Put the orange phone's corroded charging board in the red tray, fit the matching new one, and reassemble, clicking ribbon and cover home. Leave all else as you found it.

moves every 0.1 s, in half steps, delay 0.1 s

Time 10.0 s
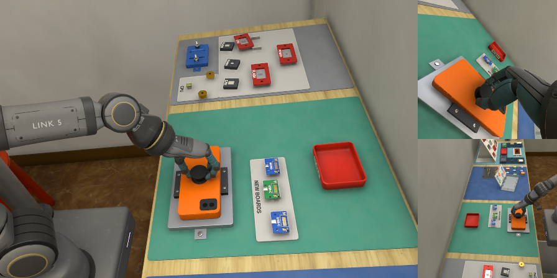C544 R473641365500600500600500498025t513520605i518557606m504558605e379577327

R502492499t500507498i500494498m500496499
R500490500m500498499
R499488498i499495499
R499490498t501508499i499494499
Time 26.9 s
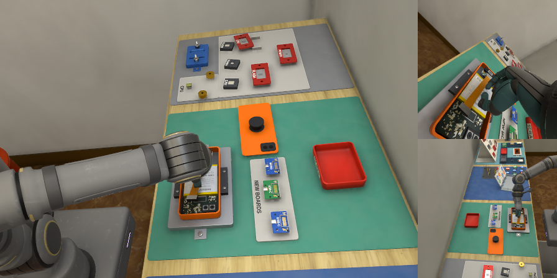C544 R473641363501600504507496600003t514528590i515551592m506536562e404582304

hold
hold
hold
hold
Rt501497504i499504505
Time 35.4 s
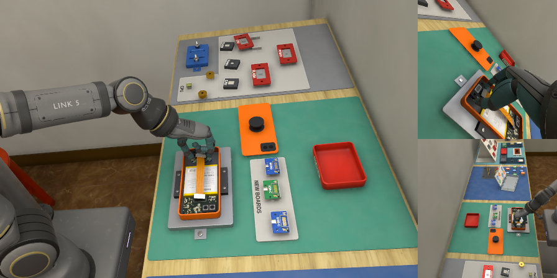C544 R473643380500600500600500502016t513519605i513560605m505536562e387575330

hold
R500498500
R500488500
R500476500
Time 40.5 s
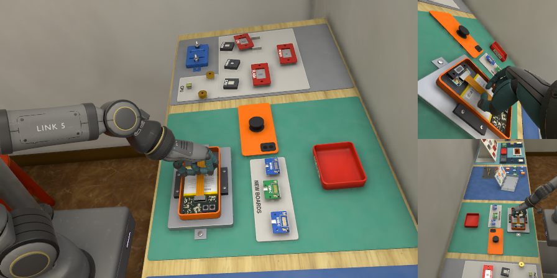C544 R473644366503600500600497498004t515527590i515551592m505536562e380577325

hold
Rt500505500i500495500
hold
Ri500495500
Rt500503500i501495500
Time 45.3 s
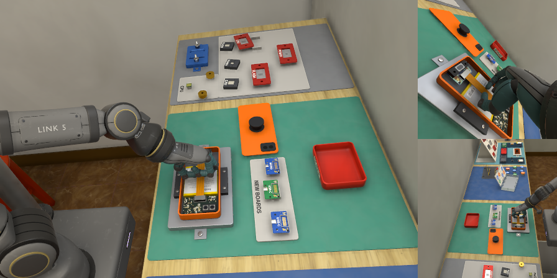C544 R473646365503600500600497498003t515528591i515551592m505536562e380576326

hold
hold
hold
hold
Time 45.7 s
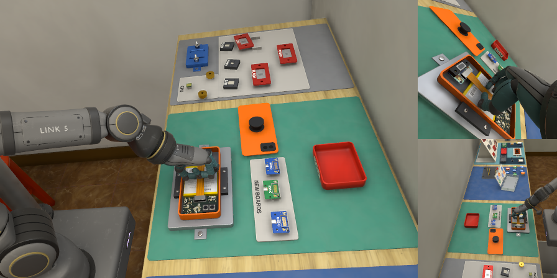C544 R473647366503600500600497498003t515528591i515551592m505536562e381576326

Ri499500500
Rt500502500
Rt500504500
Rt500504500
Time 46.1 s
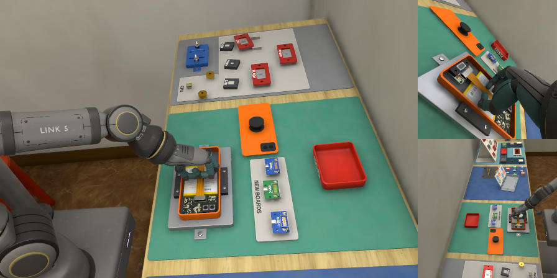C544 R473647366503600500600497498002t515529591i515551592m505536562e381576326

Rt500501500i500499500
Rt501503498i501495498m500500499
Rt501507495i502491495m500500497
Rt501511493i502488493
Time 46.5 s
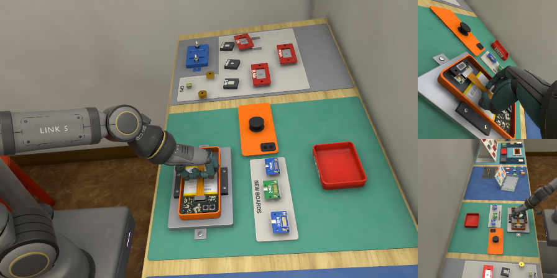C544 R473647366503600500600497498001t515530591i515551592m505536562e381576326

Ri502489494m500500497
Rt501510495m500500497
Ri502491496
Rt501508496i501493497m500500497
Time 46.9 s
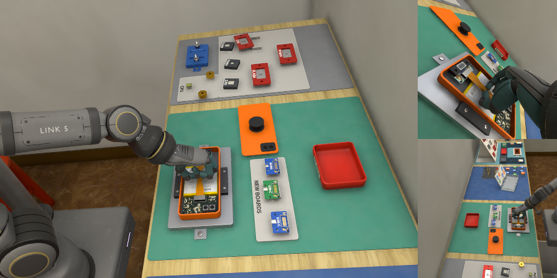C544 R473647366503600500600497498000t515532589i516548590m505536558e381576326

Rt500505498i500496499
Rt500502499i499499500m500501498
Ri500499500m500501500
Rt500501500i500499500m500500501
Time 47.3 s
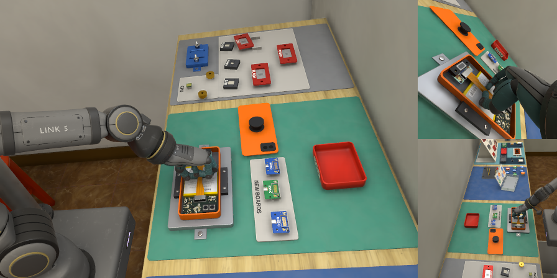C544 R473647366503600500600497498000t515531590i515548591m505537555e381576326

Rt500500499i500500499
Rt500499500i500501500
hold
hold
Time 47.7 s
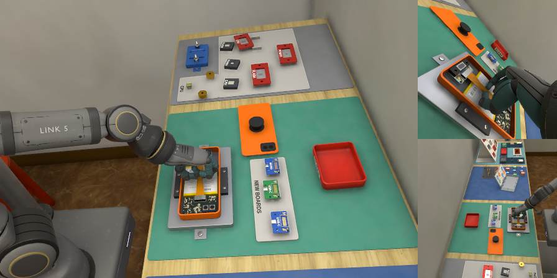C544 R473647366503600500600497498000t514531590i515549591m505537556e381576326

hold
R502498499i500500499
hold
R502494499t500499500
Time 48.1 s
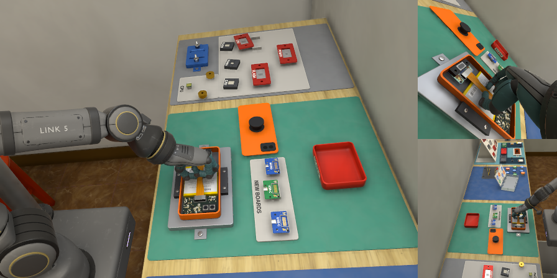C544 R473647366503600500600497498000t514530590i515550590m505537556e381576326

R501494498
R501492498i500499500
Rt501500500
hold
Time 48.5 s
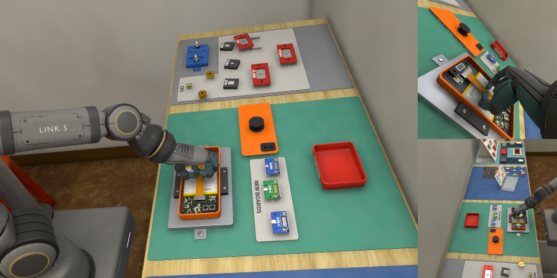C544 R473646365503600500600497498001t514529590i515550590m505537556e381576326

Ri500499500
Ri500499500
hold
Rt500501499
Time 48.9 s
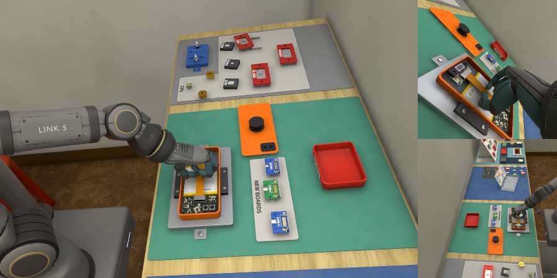C544 R473646365503600500600497498001t515529590i515549591m505537556e381576326

hold
R500498500t500502499
R502496499
R502494499
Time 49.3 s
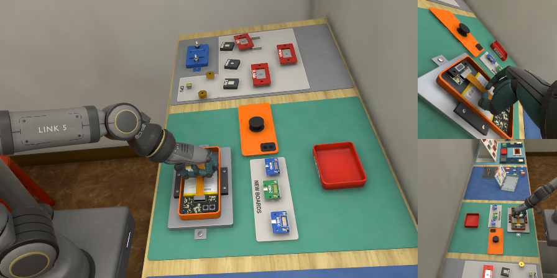C544 R473646365503600500600497498001t515529590i515549591m505537556e381576326

R502494499
R502494499
R500494500
hold
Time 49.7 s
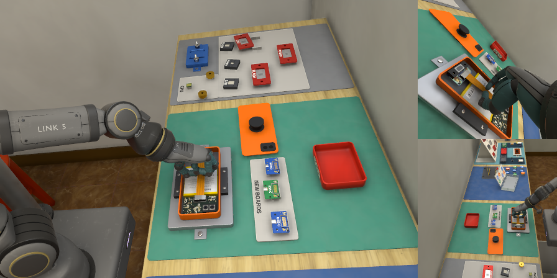C544 R473645366503600500600497498000t515531590i515549591m505537556e380576326

Rt500499501
R501498498t500498501i500501501m500500502
Rm500501503
Rm500501503
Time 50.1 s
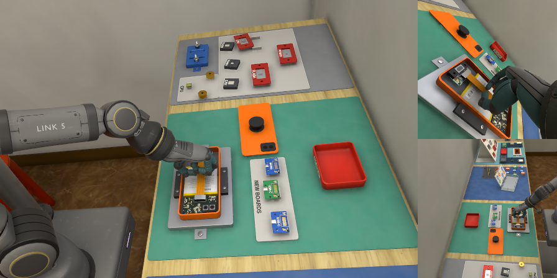C544 R473645366503600500600497498001t515530590i515549591m506536557e380577326

Ri500501500m500500504
hold
hold
hold
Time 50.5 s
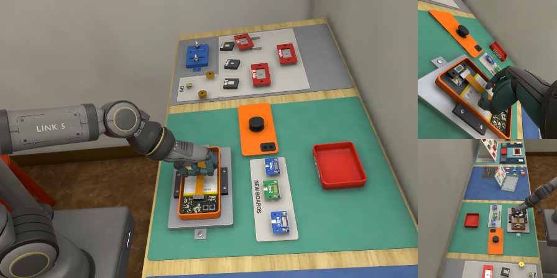C544 R473645365503600500600497498002t515529590i515550591m506537561e380577326

Rm500500501
R501498504t499494500i499505500
R502494514
R502492529
R504492543501502502500t500498500
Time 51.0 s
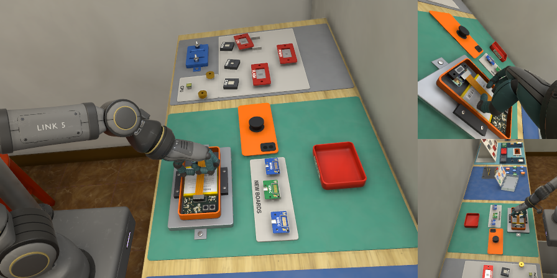C544 R473644366503600500600497498009t514524590i515555591m506537562e380576326

R504494549
R503496547500504500500
R502498537
R502500522
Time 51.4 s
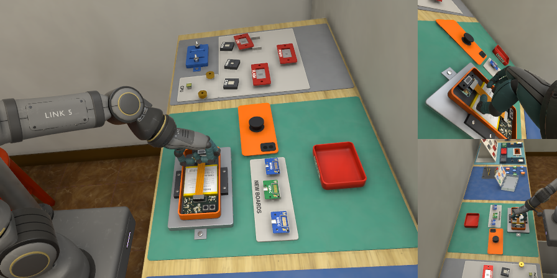C544 R474643373503600500600497496010t514523590i514556591m506537562e384576328

hold
hold
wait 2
R500510500502500499500
R500520500
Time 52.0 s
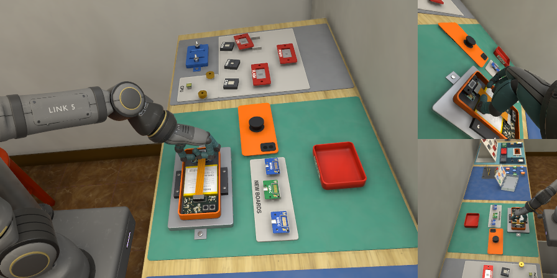C544 R474643375503600500600497496010t514523590i514556591m506537562e385576329

R500524500
R502524499
hold
hold
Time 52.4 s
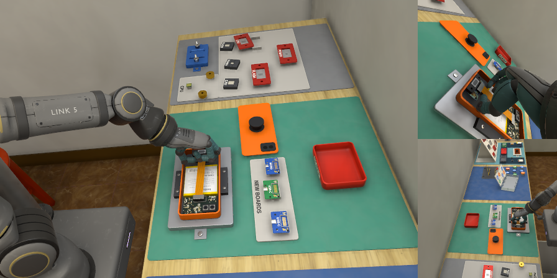C544 R474646376504600500600496496010t514523590i514556591m506537562e386576330

hold
hold
Rt500498501
hold
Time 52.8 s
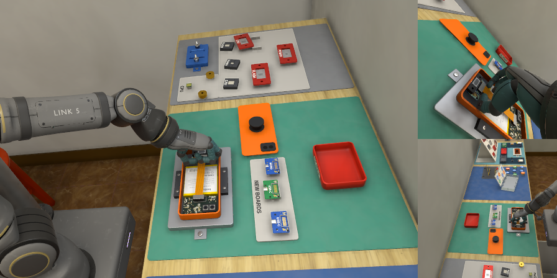C544 R474647376503600500600497496009t514525590i514556591m506537562e386575330

Rt500501501i500497500
Rt500499500i500499500
Rt500501499i500498499m500500498
Ri500498499m500500497
hold
